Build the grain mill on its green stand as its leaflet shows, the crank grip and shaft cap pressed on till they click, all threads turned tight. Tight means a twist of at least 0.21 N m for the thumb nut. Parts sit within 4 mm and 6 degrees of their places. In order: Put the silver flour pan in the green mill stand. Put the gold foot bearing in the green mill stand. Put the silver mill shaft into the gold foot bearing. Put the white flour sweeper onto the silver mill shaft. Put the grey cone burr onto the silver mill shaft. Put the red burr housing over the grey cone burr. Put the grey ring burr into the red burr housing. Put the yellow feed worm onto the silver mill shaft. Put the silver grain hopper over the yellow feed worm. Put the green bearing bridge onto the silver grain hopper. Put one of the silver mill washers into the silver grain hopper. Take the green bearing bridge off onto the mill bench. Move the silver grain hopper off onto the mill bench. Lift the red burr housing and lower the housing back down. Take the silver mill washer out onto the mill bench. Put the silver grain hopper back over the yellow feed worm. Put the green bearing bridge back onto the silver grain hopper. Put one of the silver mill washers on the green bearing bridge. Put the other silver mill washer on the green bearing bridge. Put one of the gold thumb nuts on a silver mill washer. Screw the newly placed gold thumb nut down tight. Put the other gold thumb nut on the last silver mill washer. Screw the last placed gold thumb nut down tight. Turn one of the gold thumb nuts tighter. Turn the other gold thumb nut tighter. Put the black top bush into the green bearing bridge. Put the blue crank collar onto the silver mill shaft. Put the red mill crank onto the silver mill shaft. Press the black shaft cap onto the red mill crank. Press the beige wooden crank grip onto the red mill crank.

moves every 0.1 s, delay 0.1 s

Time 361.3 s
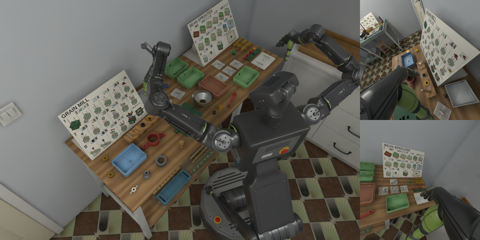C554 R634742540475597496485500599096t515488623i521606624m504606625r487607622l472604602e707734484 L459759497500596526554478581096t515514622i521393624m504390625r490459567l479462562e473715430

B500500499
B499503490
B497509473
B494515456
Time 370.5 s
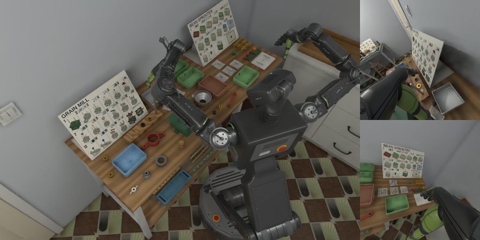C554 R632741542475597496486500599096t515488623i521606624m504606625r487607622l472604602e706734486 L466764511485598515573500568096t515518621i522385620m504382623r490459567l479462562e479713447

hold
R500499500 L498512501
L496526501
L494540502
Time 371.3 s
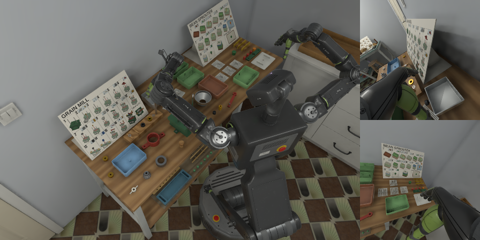C554 R632741542475597496486500599096t515488623i521606624m504606625r487607622l472604602e706734486 L463785514485598515573501568096t515518621i522385620m504382623r490459567l479462562e477723451

L496531501
L498517500
hold
hold
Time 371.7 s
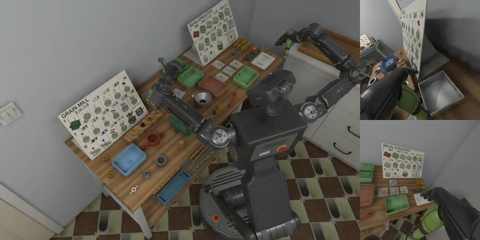C554 R632741542475597496486500599096t515488623i521606624m504606625r487607622l472604602e706734486 L461800515485598515573501568096t515518621i522385620m504382623r490459567l479462562e476730453

L500499499
hold
L499504499
L500511499500499500500
L500516499
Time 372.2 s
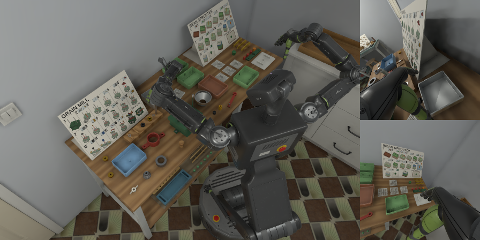C554 R632741542475597496486500599096t515488623i521606624m504606625r487607622l472604602e706734486 L461800515485598515573501568096t515518621i522385620m504382623r490459567l479462562e476730454

L500517500
L500515500e502505504
L500514499
L500511499
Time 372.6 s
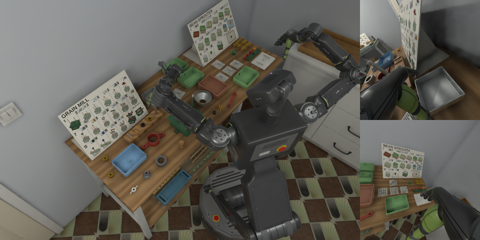C554 R632741542475597496486500599096t515488623i521606624m504606625r487607622l472604602e706734486 L461807515485598515573501569096t515518621i522385620m504382623r490459567l479462562e476733455

L500510499
L500506499
L500502499e498506499
Le498504498
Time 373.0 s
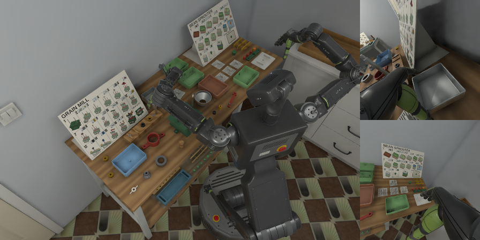C554 R632741542475597496486500599096t515488623i521606624m504606625r487607622l472604602e706734486 L461812515485598515573501568096t515518621i522385620m504382623r490459567l479462562e477736456

hold
L500499499
Lt500490503i502514505m502517502r500501499l500499498
hold
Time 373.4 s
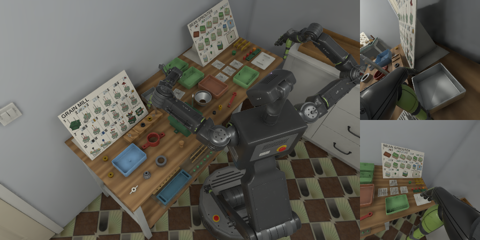C554 R632741542475597496486500599096t515488623i521606624m504606625r487607622l472604602e706734486 L461813515485598515573501568096t515518621i522385620m504382623r490459567l479462562e476737456

Lt500493502i501508503m502512501r500500499
Lt500495502i500502501m501505500
Lt500487505i500506502l500500499
Lr500500499l500500498
Lm500504501r500500498
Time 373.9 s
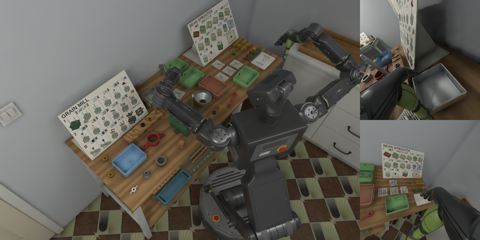C554 R632741542475597496486500599096t515488623i521606624m504606625r487607622l472604602e706734486 L461812515485598515573501569096t515515622i524393624m506397625r490460566l479461560e476737456

Lt500490503i500507502m500505501r500500498l500500498
Lm500506501r500500498
hold
Lt500489503i499507502m500507501l500500499
L500498499t500487503r500499499
L500492499t499486504i499508503m500508501
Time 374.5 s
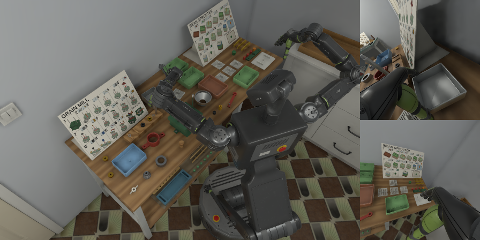C554 R632741542475597496486500599096t515488623i521606624m504606625r487607622l472604602e706734486 L461812515485598515573501569096t515512623i524395624m506397625r490460563l478461557e476737456

L500482499
L500471499t500485504i500509503m500510501r500500499l500499499
L500462498501501500500t501483504i500510503
L500457497501503500500e499479490
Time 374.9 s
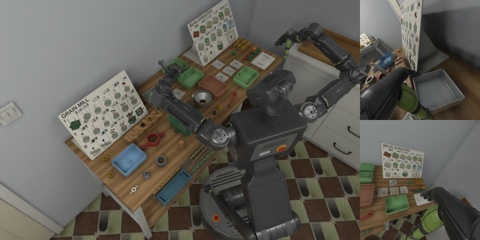C554 R632741542475597496486500599096t515488623i521606624m504606625r487607622l472604602e706734486 L461805515485598515573501568096t514512623i524396625m506398626r490459562l478460556e476733455

L500457495500506500500t500482504i499507502m500512500r499500499l501500499e498478486
L501459493500510500500t500487501i499505501e496479482
L500462491501513500500t500509497i500495498m500502499r500501505l500501504
L500476493501509501500t500512497i500494498m500504499
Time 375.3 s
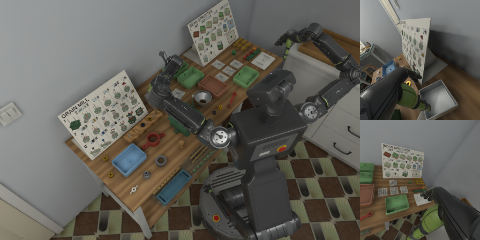C554 R632741542475597496486500599096t515488623i521606624m504606625r487607622l472604602e706734486 L462785513487598517581500559066t515490628i523407628m506410626r490459561l479460555e474724448

Lt500511498i501496498m500505500
Lt500501499i500502499m500505500
L500499500m500505500
Li500504500m500505500
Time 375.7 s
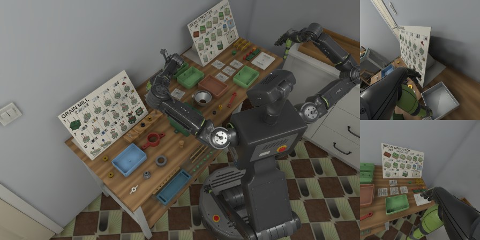C554 R632741542475597496486500599096t515488623i521606624m504606625r487607622l472604602e706734486 L462781512487597519584500555076t515501625i524404626m506415625r490460566l478461559e473722444

Lt500497500i500505500m500505500
Lt500496500m500505500
Li500504500m500505500
Lt500496500i500505500m500505500
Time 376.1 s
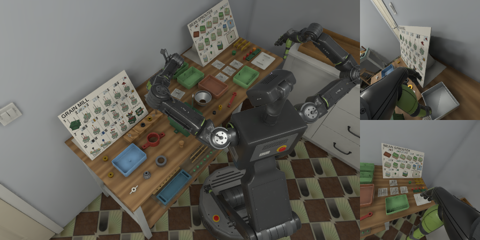C554 R632741542475597496486500599096t515488623i521606624m504606625r487607622l472604602e706734486 L462781512487597519583500555067t515497625i524409625m506422625r490460566l478461559e473722444

Lt500496500m500505500
Lt500496500i500504500m500505500
Lt500496500i500505500m500505500
Lt500496500m500505500
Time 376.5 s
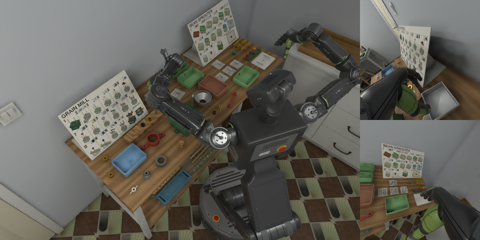C554 R632741542475597496486500599096t515488623i521606624m504606625r487607622l472604602e706734486 L462781512487597519583500555056t515493625i524414625m506428625r490460566l478461559e473722444

Lt500496500i500505500m500505500
Lt500496500i500505500m500505500
Lt500495500i500505500m500505500
Lt500495500i500505500m500505500
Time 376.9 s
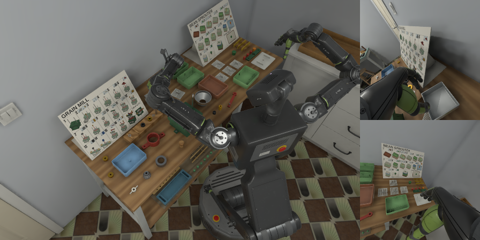C554 R632741542475597496486500599096t515488623i521606624m504606625r487607622l472604602e706734486 L462781512487597519583500555045t515488625i523421626m506435625r490460566l478461559e473722444

Lt500495500i500505500m500505500
Lt500495500i500505500m500505500
Lt500494500i500505500m500505500
Lt500494500i500505500m500505500
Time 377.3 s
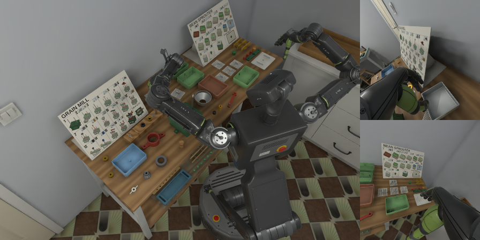C554 R632741542475597496486500599096t515488623i521606624m504606625r487607622l472604602e706734486 L462781512487597519583500555034t515482625i523426626m506440626r490460566l478461559e473722444

Lt500494500i500505500m500505500
Lt500494500i500506500m500506500
Lt500494500i500506500
Lt500494500i500506500
